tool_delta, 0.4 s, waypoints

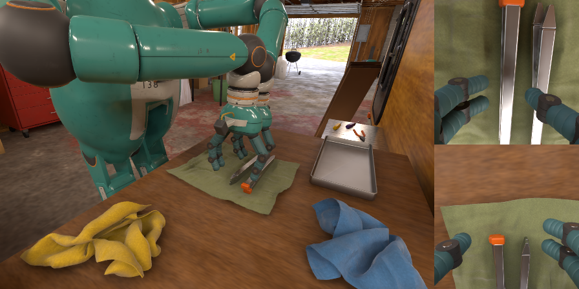R 50 258 448, -1 100 1, -85 -1 52, 71, tips 0 -44 146, 12 44 147, -12 43 147. L 105 292 582, 0 100 -1, 81 -1 -58, 35, tips 0 27 145, 12 -26 147, -12 -25 146. Base. Camera 1138, 1 41 91, 100 -3 0

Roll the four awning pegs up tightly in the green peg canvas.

R485504507500500500507t500496500i500503500m500504500 L511501494500500498535t500517500i500482500m500482500
